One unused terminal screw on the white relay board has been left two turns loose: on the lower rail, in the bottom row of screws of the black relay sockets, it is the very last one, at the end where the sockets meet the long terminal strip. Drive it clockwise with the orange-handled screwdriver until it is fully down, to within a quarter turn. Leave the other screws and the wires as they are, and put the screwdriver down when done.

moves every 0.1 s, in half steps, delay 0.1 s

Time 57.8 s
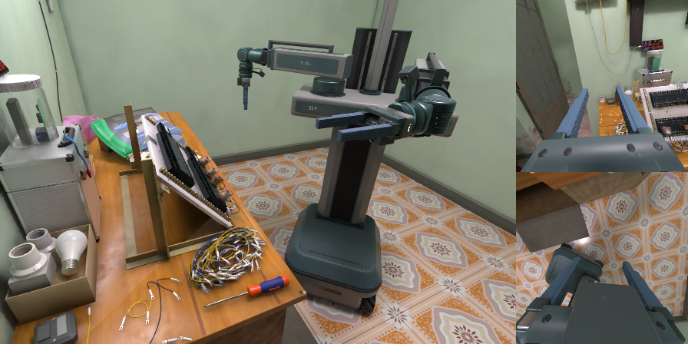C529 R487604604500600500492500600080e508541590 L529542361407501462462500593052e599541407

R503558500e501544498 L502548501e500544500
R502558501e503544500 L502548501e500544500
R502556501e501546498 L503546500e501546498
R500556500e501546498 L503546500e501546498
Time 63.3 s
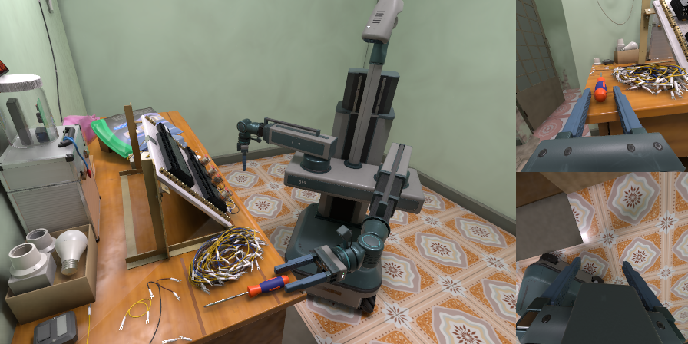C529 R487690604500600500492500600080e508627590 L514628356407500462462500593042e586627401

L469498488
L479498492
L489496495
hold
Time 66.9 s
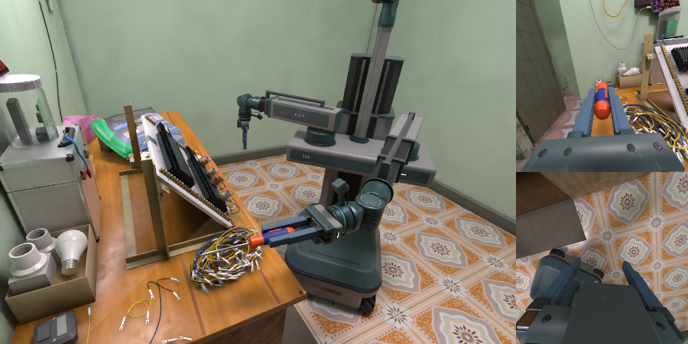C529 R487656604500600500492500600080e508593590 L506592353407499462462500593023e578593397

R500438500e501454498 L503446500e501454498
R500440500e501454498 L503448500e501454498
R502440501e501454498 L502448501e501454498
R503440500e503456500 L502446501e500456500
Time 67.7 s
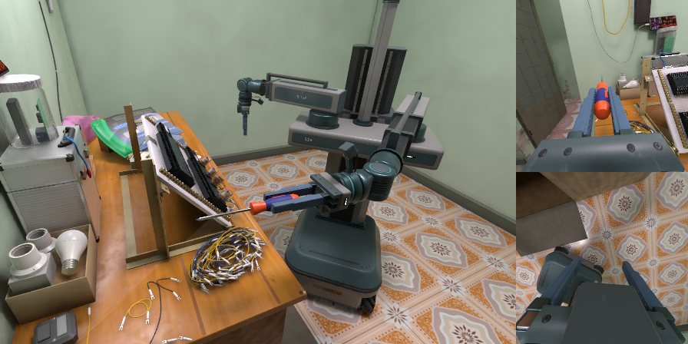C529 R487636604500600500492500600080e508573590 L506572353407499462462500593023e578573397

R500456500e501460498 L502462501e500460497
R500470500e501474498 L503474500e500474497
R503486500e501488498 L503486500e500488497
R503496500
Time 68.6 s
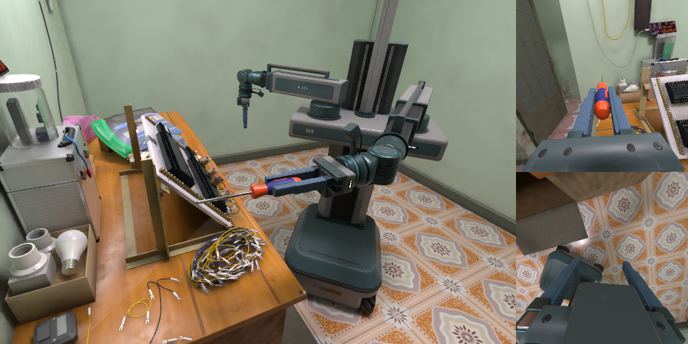C529 R487627604500600500492500600080e508564590 L506565353407500462462500593023e578564397

L507510575493504490500
L508516598489506487500
L508522618487508483500
L508526628486510482500
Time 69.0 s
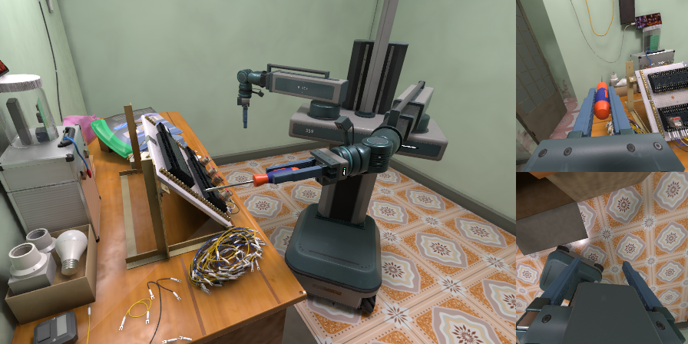C529 R487627604500600500492500600080e508564590 L507568370406505466466509594023e580564409

L510528631483512480500
L509530630481514479500
L507534629479514477500
L505536628478514476500
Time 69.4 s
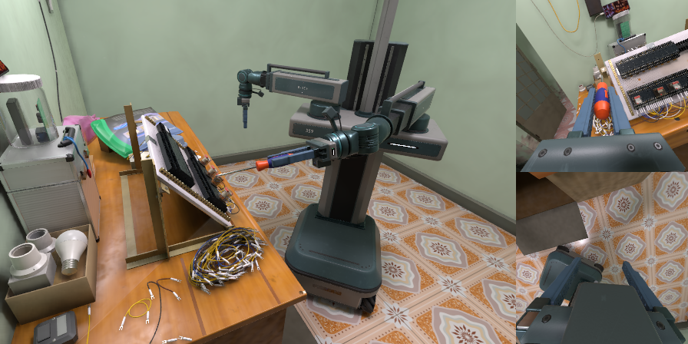C529 R487627604500600500492500600080e508564590 L508574397405516472477525594023e584564431

L505536628475516474500
L507538626473518473500
L507540626468520472500
L505542628464522471500
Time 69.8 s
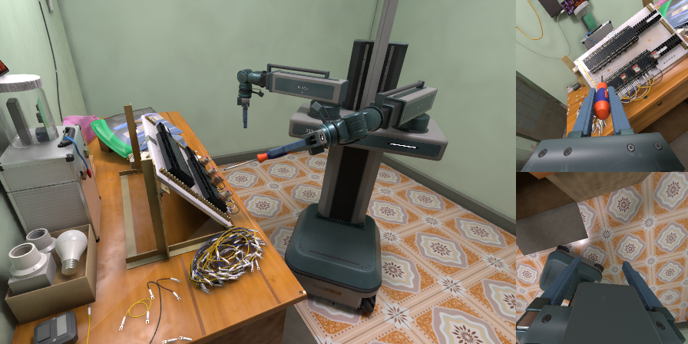C529 R487627604500600500492500600080e508564590 L509582424407529479494546589023e586564451

L503542624458524469500
L501542620454528469500
L496538611451528469500
L490536602447528471500
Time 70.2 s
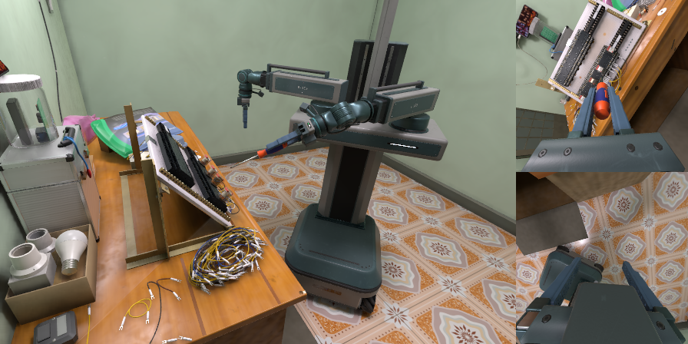C529 R487627604500600500492500600080e508564590 L510591450411543484521570568023e587564471

L482528589443528473500
L476520574443528476500
L468514564444528479500
L461506553443526480500
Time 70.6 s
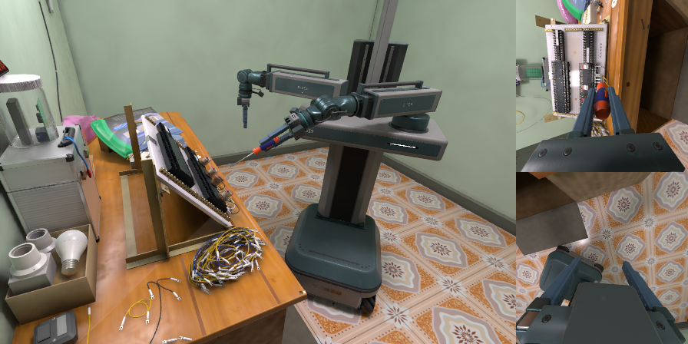C529 R487627604500600500492500600080e508564590 L505597468417552481546584529023e582564487

L458498536445522484500
L460492520449518488500
L470492503462512492500
L482492494475506494500
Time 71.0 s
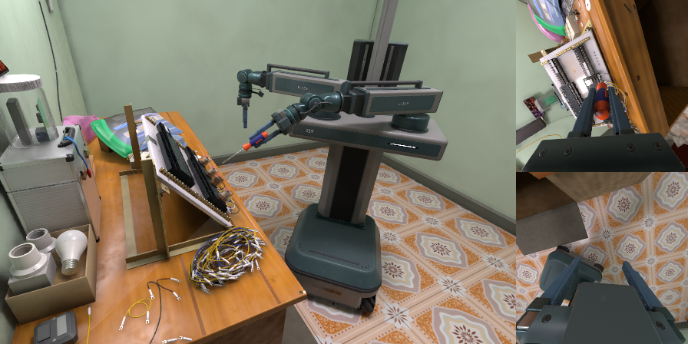C529 R487627604500600500492500600080e508564590 L496597475419552473557582488023e573564497

L493494492
L500496497497500500500
hold
hold
L488500493501500498500
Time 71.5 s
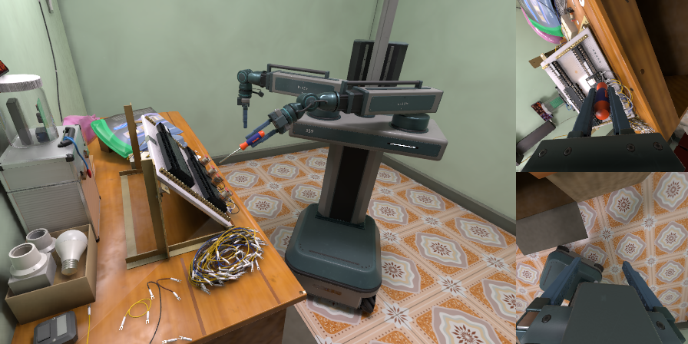C529 R487627604500600500492500600080e508564590 L494596474420551470558580481023e570564498

L473504490502498497500
L463506486502496497500
L463506486502498497500
L472504487502500497500
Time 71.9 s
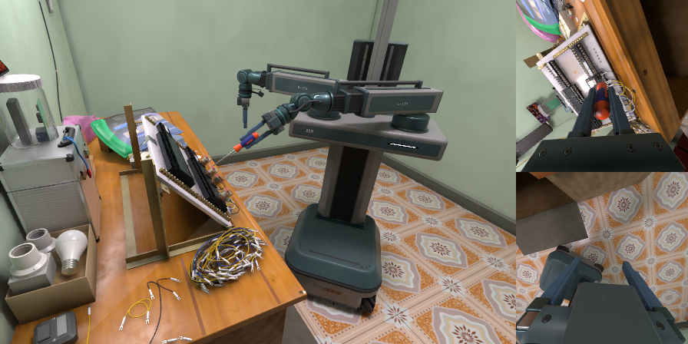C529 R487627604500600500492500600080e508564590 L488598472421553469560579483023e564564497

L480502490
L489500495
L495500496
L500498497500500500500
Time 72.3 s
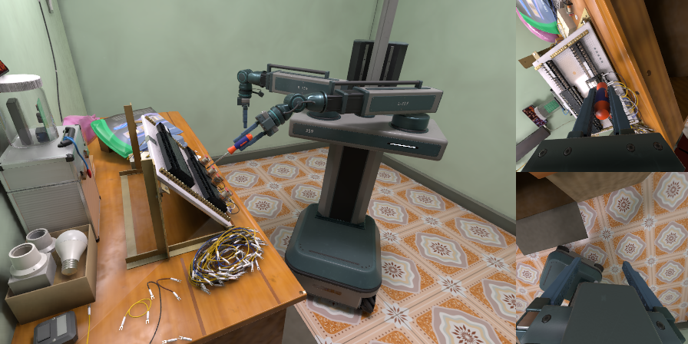C529 R487627604500600500492500600080e508564590 L484599471422555470561578484023e558564495

hold
hold
L497498500500498500500
L493500502
L492500501501500498500
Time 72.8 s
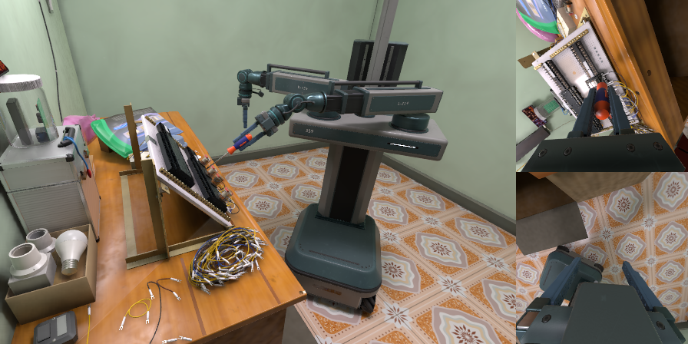C529 R487627604500600500492500600080e508564590 L484599470422555470561578484023e557564495

L496500499
L500500497
L500500497
hold
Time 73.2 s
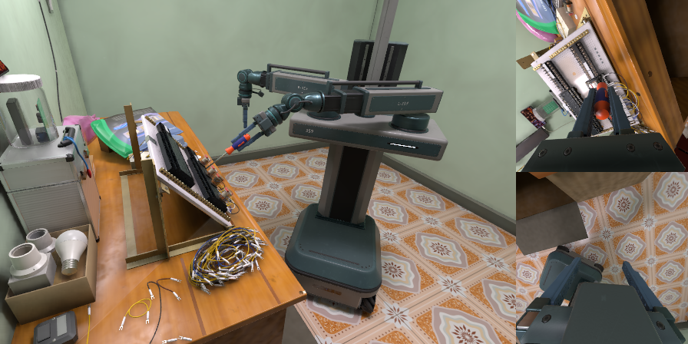C529 R487627604500600500492500600080e508564590 L482599471422556470561577484023e556564495

hold
L500500500497502498500
L500500503
L500502503507496500500
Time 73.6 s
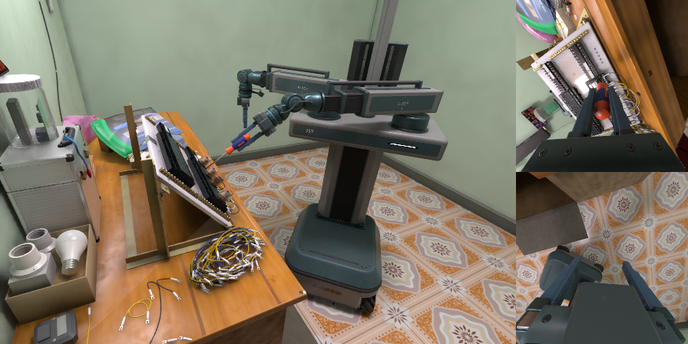C529 R487627604500600500492500600080e508564590 L482599471423556470562577483023e556564495

L502502501513490502500
L502502501501500498500
L503502500488510493500
L501500498495506496500
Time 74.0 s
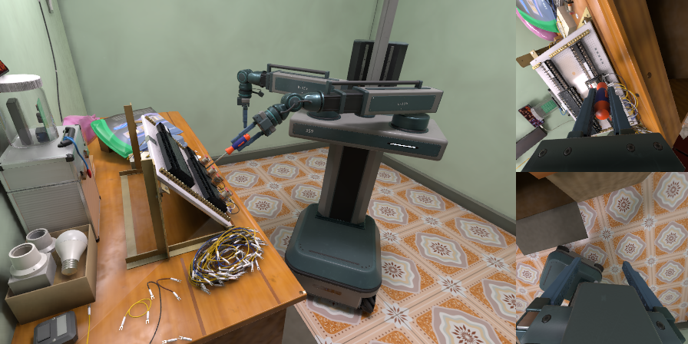C529 R487627604500600500492500600080e508564590 L482599471423556469562577485023e555564495

L500500497509494502500
L500500497512492504500
hold
hold
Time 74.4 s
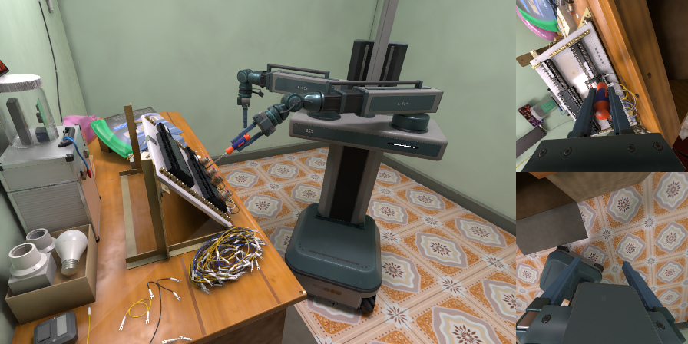C529 R487627604500600500492500600080e508564590 L482599471423556470561578488023e555564495

L500500500
L500500500498500499500
L500500500494504498500
L501498498491508496500
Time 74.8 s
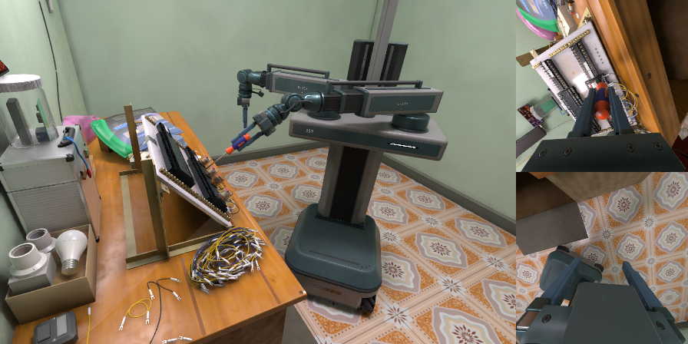C529 R487627604500600500492500600080e508564590 L482599471423556469561578487023e555564495

L503500500500500500500
L503500500510492503500
L503500500501500498500
L501500498488510493500
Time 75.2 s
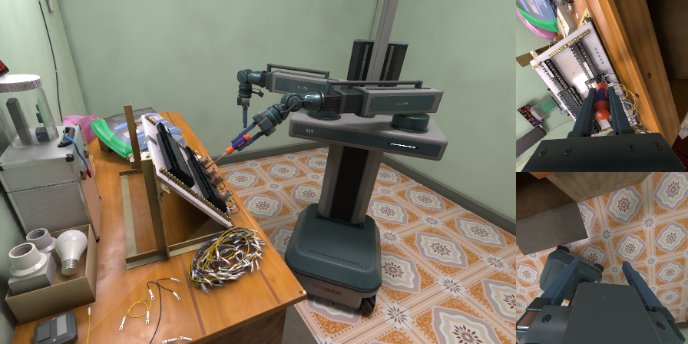C529 R487627604500600500492500600080e508564590 L482599471423556469561578488023e555564495

L501498498494506498500
L498498499509494504500
L498498499511492505500
hold
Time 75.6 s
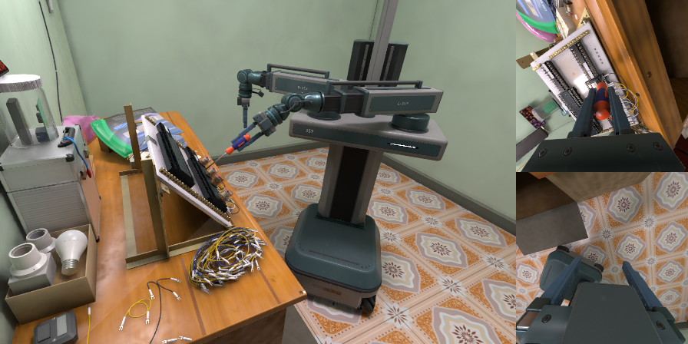C529 R487627604500600500492500600080e508564590 L482599471423556470561578487023e556564495

hold
L501500498492506497500
L503500500489508495500
L503502500504496501500
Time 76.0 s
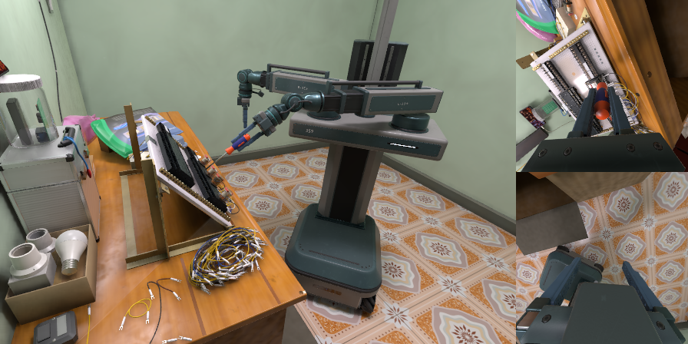C529 R487627604500600500492500600080e508564590 L482599471423556470562577484023e555564495

L503502500521486505500
L503502500501500498500
L503502500477518488500
L501502498489508495500
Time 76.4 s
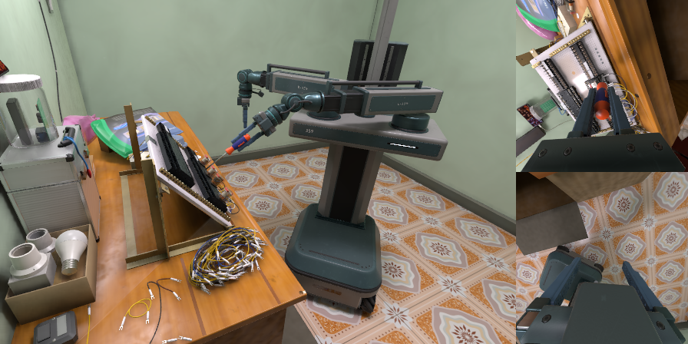C529 R487627604500600500492500600080e508564590 L482599471423556470562577485023e556564495

L500500500516490505500
L500500500520486507500
hold
hold
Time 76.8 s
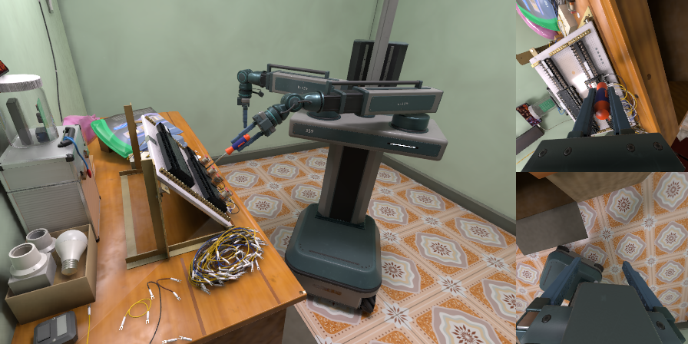C529 R487627604500600500492500600080e508564590 L482599471423556469561579491023e555564495

hold
hold
hold
L501500498
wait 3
L498498499488510493500
L497498498471522489500
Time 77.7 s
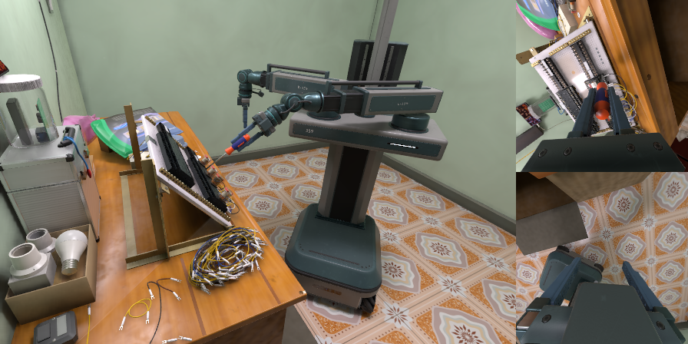C529 R487627604500600500492500600080e508564590 L482599471423556470561579491023e555564495

L497498498450536481500
L495498496433550473500
L496498495418560467500
L496498495412566465500
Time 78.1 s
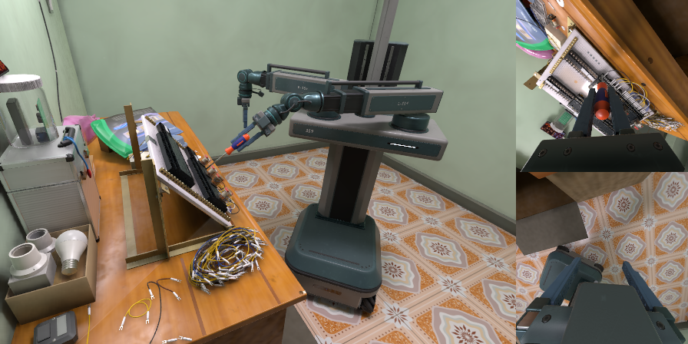C529 R487627604500600500492500600080e508564590 L482600471423556470563560452023e555564495

L496496495410568464500
L496496495407568464500
L496496495407568464500
L495496496407568464500
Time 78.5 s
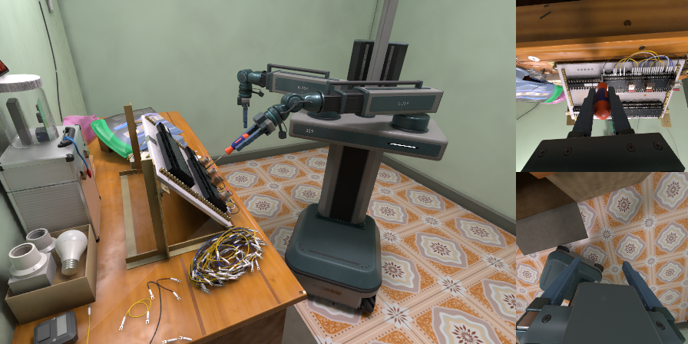C529 R487627604500600500492500600080e508564590 L483600470423557470535497406023e555564494

L495496496407568464500
L495494496407568464500
L495494496407570464500
L495494496407570464500
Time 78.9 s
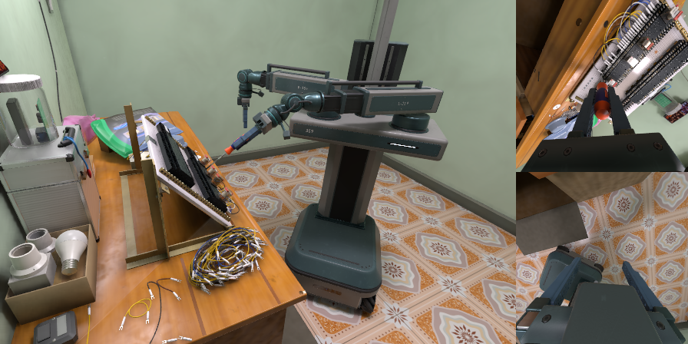C529 R487627604500600500492500600080e508564590 L483600470423556469483435426023e555564494

L494494498407570464500
L494496498407568464500
L493496500407568464500
L493496500407568464500
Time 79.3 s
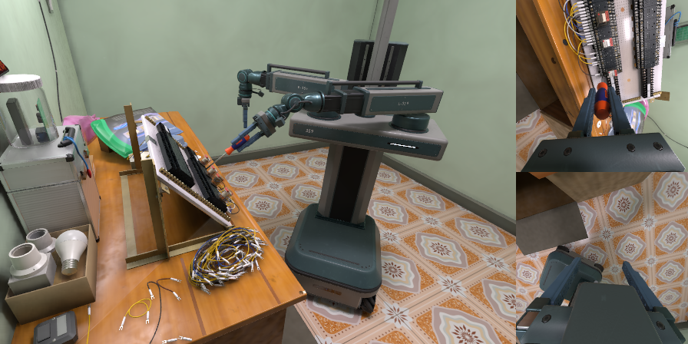C529 R487627604500600500492500600080e508564590 L482599469423556469442419498023e555564494

L493496500406568463500
L494496501410568464500
L494496501416562466500
L494498501424556469500
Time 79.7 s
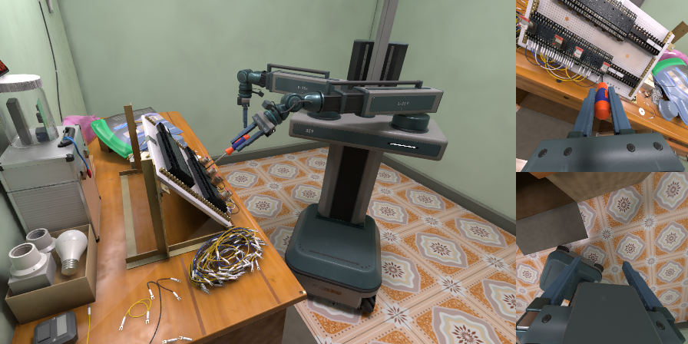C529 R487627604500600500492500600080e508564590 L482599470423555469443459571023e555564494

L494498501442542477500
L496498499463528486500
L496498499483514493500
L497498498494506498500
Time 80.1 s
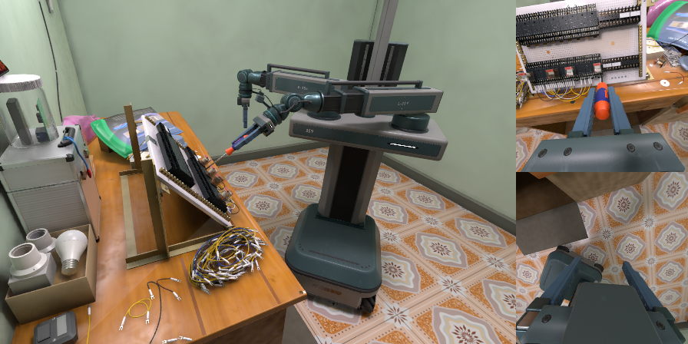C529 R487627604500600500492500600080e508564590 L482599470423555469465504594023e555564495

hold
hold
L502496501
L506494502502498504500
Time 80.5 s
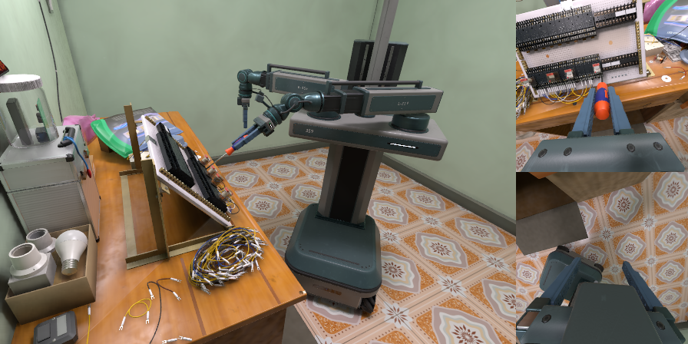C529 R487627604500600500492500600080e508564590 L482599470422555469467507594023e555564494

L507494500512492507500
L506496499528482513500
L505496496549466521500
L507498498567452527500
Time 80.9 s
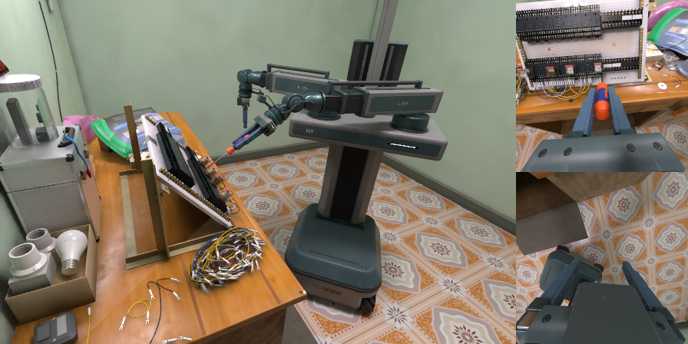C529 R487627604500600500492500600080e508564590 L483598470422554469458491590023e556564494

L507498498579444531500
L505498496586440535500
L505498496590436536500
L507498498590436536500
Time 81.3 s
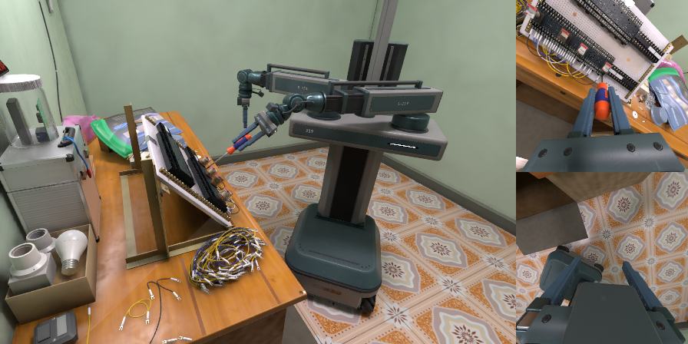C529 R487627604500600500492500600080e508564590 L484598469422554469438436546023e557564494

L507498498590438536500
L506498499590438536500
L503500500590436536500
L502500501591436535500
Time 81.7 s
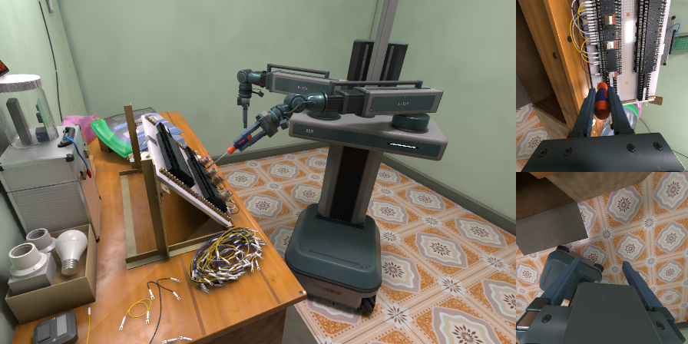C529 R487627604500600500492500600080e508564590 L484599469422555469454417468023e558564494

L502500501591436535500
L502500501590436536500
L502498501590434536500
L500498503590436536500
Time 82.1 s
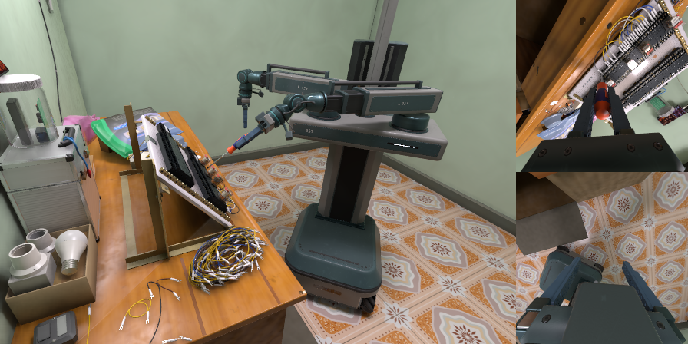C529 R487627604500600500492500600080e508564590 L484599470423555469502453412023e558564494

L502498504590436536500
L500498503590436536500
L500498503590436536500
L500496503590436536500
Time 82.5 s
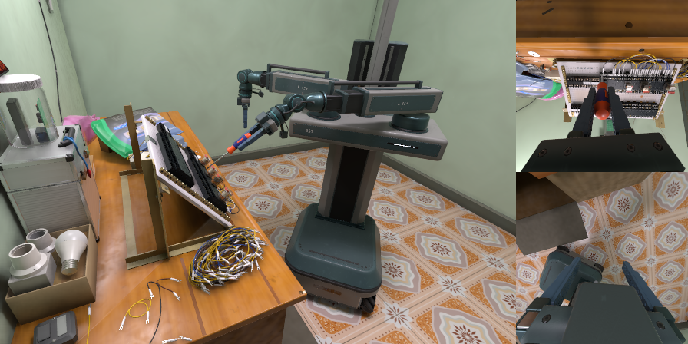C529 R487627604500600500492500600080e508564590 L484599470423556469548520415023e557564495

L500496503589436538500
L499496502589436538500
L500496500581442535500
L500496500572448530500
